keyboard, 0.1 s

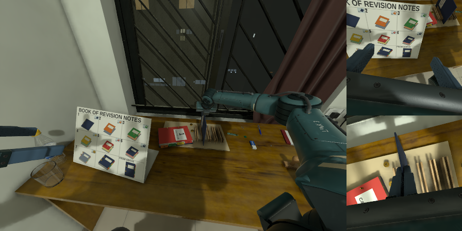R 199 406 638, 9 84 54, 99 -3 -12, 2. L -303 193 190, 31 63 71, 90 5 -44, 110. Base. Camera 1307, 0 55 84, 100 0 0

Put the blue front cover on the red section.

R> r4 x2
